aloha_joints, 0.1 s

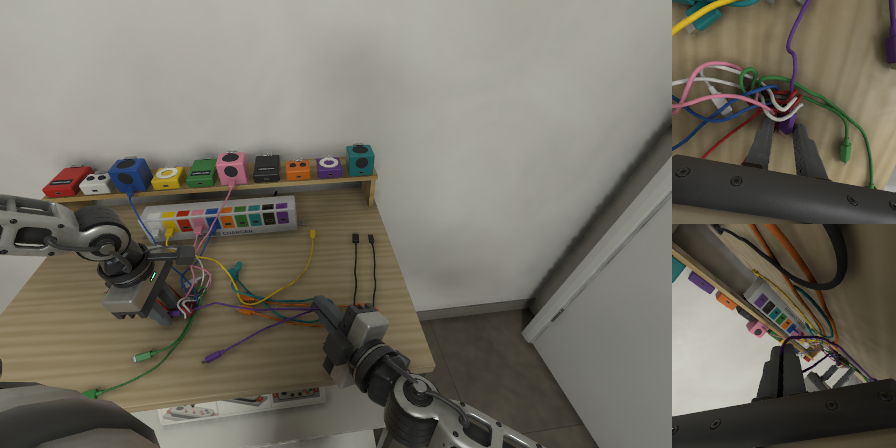R joints 34 16 -86 98 -39 -23 19, 360 178 64, 49 86 -17, -54 14 -83, 2. L joints 30 101 -72 118 -101 46 -42, 255 444 18, 5 -4 -100, -90 -44 -3, 24. Torso joints 466. Base. Head 25 42. Camera 116 35 505, 67 31 -67, 42 -91 0
[0.528, 1.763, -1.248, 2.054, -1.755, 0.803, -0.735, 0.22, 0.586, 0.271, -1.506, 1.717, -0.686, -0.403, 0.335, 0.02, 0.466, 0.000, 0.000, 0.000, 0.435, 0.734]

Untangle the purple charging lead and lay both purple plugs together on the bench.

[0.510, 1.821, -1.319, 2.149, -2.037, 0.645, -0.509, 0.22, 0.586, 0.272, -1.506, 1.717, -0.686, -0.403, 0.335, 0.00, 0.466, 0.000, 0.000, 0.000, 0.434, 0.734]
